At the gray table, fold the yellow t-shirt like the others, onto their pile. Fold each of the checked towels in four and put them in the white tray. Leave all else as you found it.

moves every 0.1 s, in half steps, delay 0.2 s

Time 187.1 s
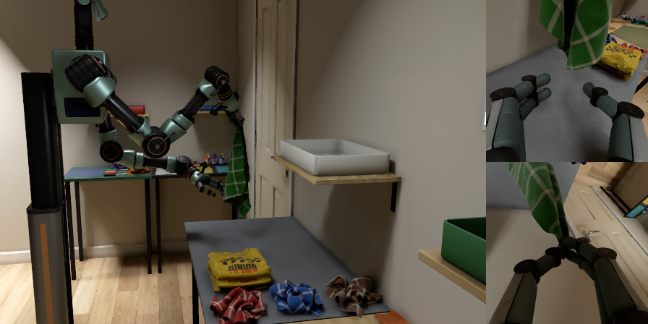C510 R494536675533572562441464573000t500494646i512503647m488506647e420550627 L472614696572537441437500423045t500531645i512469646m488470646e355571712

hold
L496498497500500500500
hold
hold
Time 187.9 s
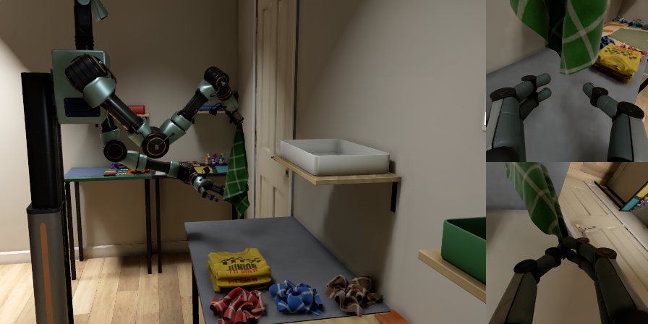C510 R493535677532569565443459571000t500494646i512503647m488506647e419550627 L475618692572535440436500423045t500531645i512469646m488470646e360571710

hold
hold
hold
hold
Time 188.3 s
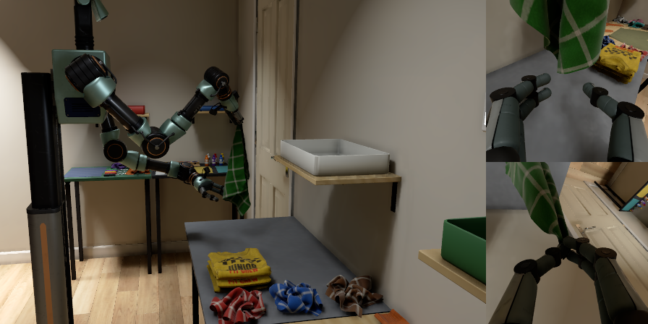C510 R493535677532569565443459571000t500494646i512503647m488506647e419550627 L475618692572535440436500423045t500531645i512469646m488470646e360571710

hold
hold
hold
hold
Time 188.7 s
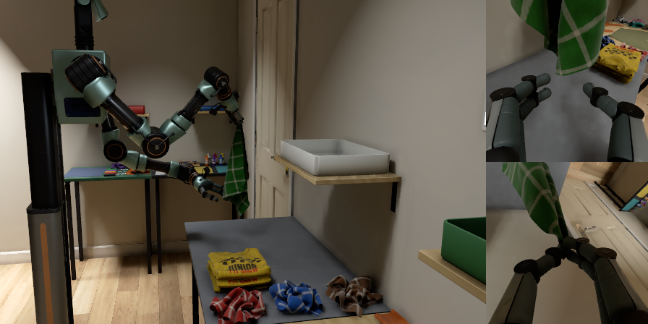C510 R493535677532569565443459571000t500494646i512503647m488506647e419550627 L475618692572535440436500423045t500531645i512469646m488470646e360571710

hold
hold
hold
hold
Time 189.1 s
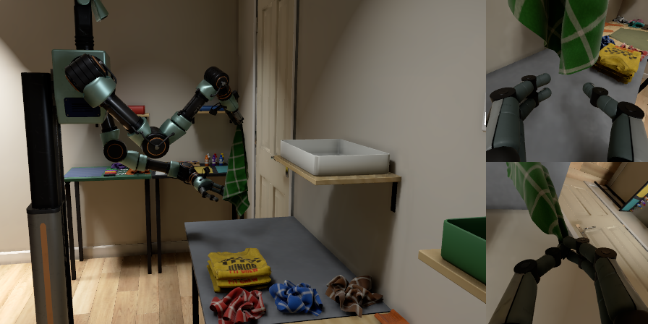C510 R493535677532569565443459571000t500494646i512503647m488506647e419550627 L475618692572535440436500423045t500531645i512469646m488470646e360571710

hold
hold
hold
hold
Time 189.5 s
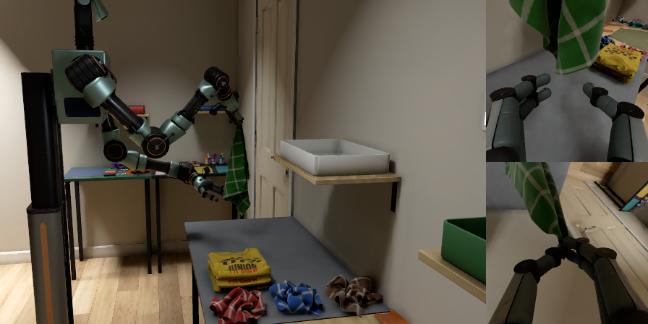C510 R493535677532569565443459571000t500494646i512503647m488506647e419550627 L475618692572535440436500423045t500531645i512469646m488470646e360571710

hold
hold
hold
hold
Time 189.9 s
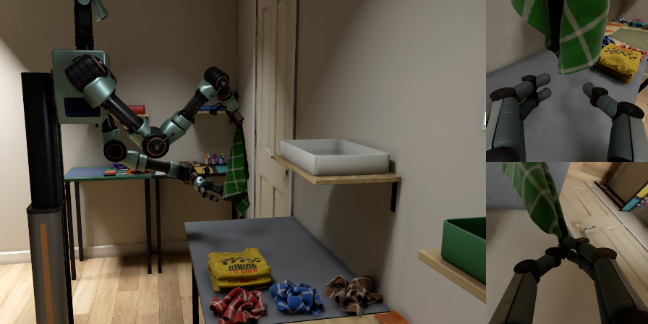C510 R493535677532569565443459571000t500494646i512503647m488506647e419550627 L475618692572535440436500423045t500531645i512469646m488470646e360571710

hold
hold
hold
hold
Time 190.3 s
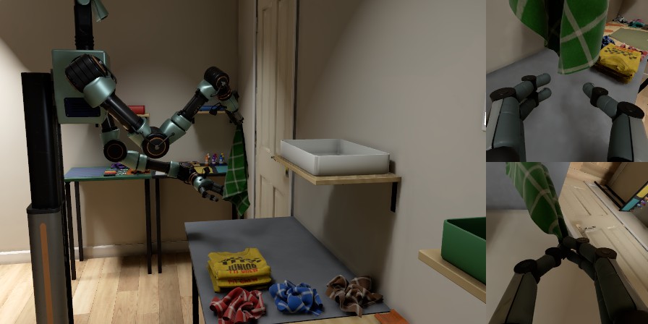C510 R493535677532569565443459571000t500494646i512503647m488506647e419550627 L475618692572535440436500423045t500531645i512469646m488470646e360571710

hold
hold
hold
hold
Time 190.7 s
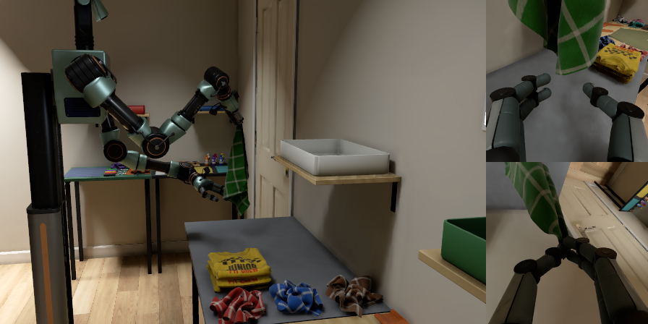C510 R493535677532569565443459571000t500494646i512503647m488506647e419550627 L475618692572535440436500423045t500531645i512469646m488470646e360571710

hold
hold
hold
hold
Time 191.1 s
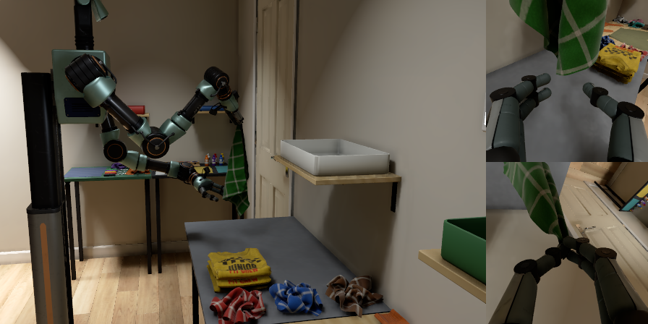C510 R493535677532569565443459571000t500494646i512503647m488506647e419550627 L475618692572535440436500423045t500531645i512469646m488470646e360571710

hold
hold
hold
hold
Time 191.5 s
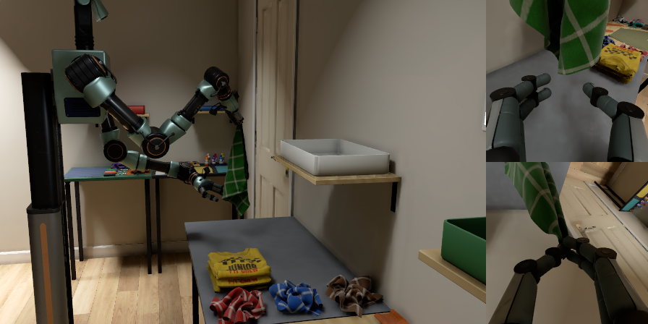C510 R493535677532569565443459571000t500494646i512503647m488506647e419550627 L475618692572535440436500423045t500531645i512469646m488470646e360571710

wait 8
L516512497
L534526493
L548528488
L550526483
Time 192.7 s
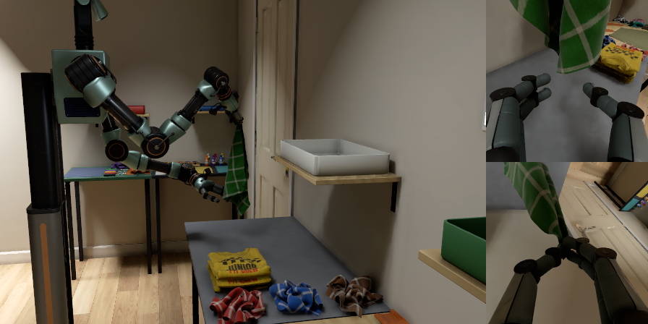C510 R493535677532569565443459571000t500494646i512503647m488506647e419550627 L477619692572534439436500423045t500531645i512469646m488470646e361570710

L547520478
L544514472
L539494470
L534478473
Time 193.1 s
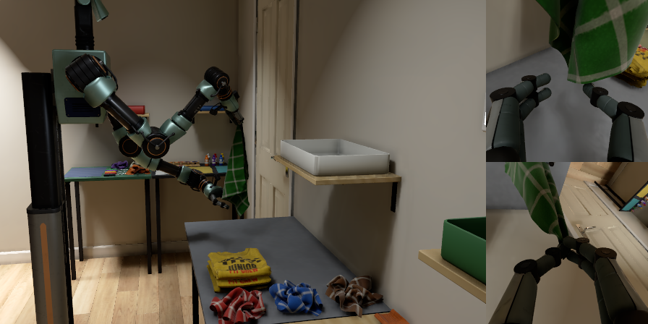C510 R494535677532569565443459571000t500494646i512503647m488506647e419550627 L488625688572534439436500424045t500531645i512469646m488470646e376566711

L519480484
L506490493
hold
hold
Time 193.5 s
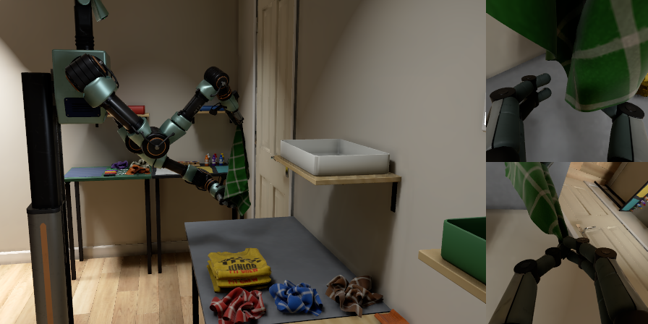C510 R493535677532569565443459571000t500494646i512503647m488506647e419550627 L494623683572535440436500423045t500531645i512469646m488470646e383562710

hold
hold
hold
hold
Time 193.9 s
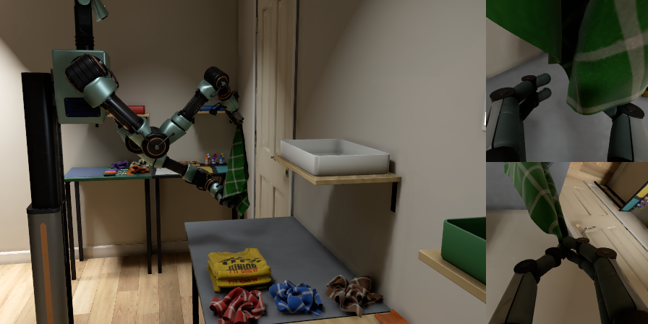C510 R493535677532569565443459571000t500494646i512503647m488506647e419550627 L494623683572535440436500423045t500531645i512469646m488470646e383562710

hold
hold
hold
hold
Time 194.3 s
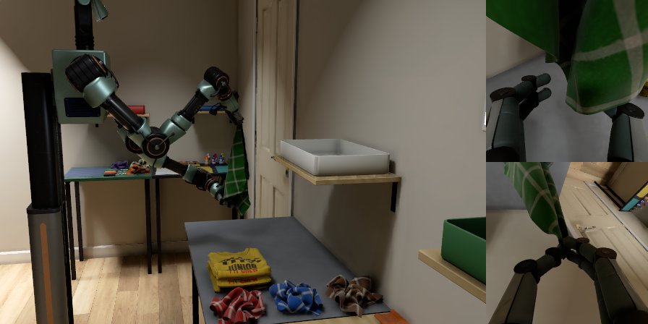C510 R493535677532569565443459571000t500494646i512503647m488506647e419550627 L494623683572535440436500423045t500531645i512469646m488470646e383562710

hold
hold
hold
hold
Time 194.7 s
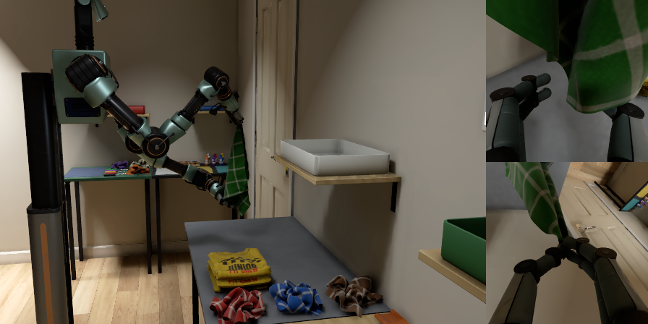C510 R493535677532569565443459571000t500494646i512503647m488506647e419550627 L494623683572535440436500423045t500531645i512469646m488470646e383562710

hold
hold
hold
hold
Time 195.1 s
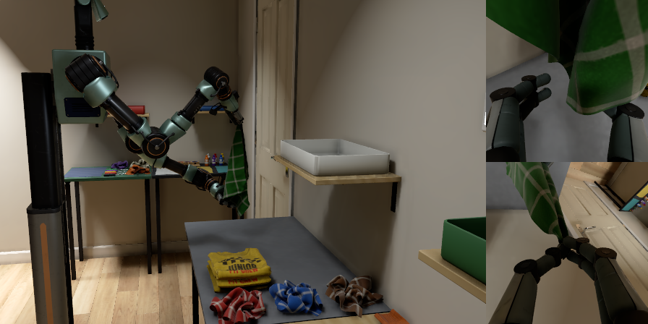C510 R493535677532569565443459571000t500494646i512503647m488506647e419550627 L494623683572535440436500423045t500531645i512469646m488470646e383562710

hold
hold
hold
hold
